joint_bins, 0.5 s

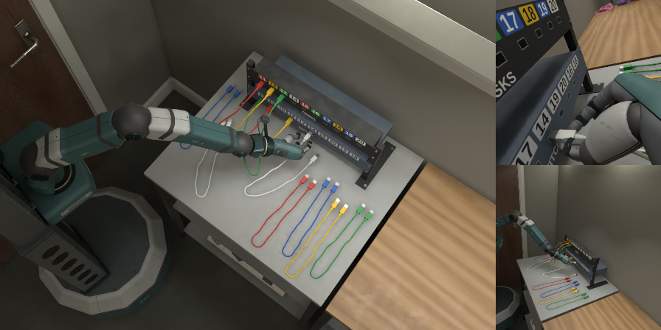R joints 34 55 80 -18 74, 732 -416 899, 86 11 -50, 9 -99 -6, 2, tips 16 35 124, 16 60 125, 7 45 63. Torso joints 573. Base. Camera 111 -866 2480, 25 29 -92, 75 -67 -1

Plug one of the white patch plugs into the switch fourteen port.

127 129 126 129 128 0 128 132 127 129 124 127 128 128 128 128 128 128 128
